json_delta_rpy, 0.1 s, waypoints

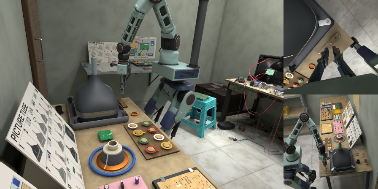R 360 -23 84, 0 0 -100, -57 -82 0, 18. Base. Camera 783 1049 480, -44 -83 -34, -89 45 6

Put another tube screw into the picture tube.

{"arm": {"position": {"x": 5.4, "y": -7.2, "z": -2.0}, "rotation": {"roll": 0.0, "pitch": 0.0, "yaw": 2.5}}, "base": {"forward": -0.1, "left": 0.1, "turn_left": 0.0}}
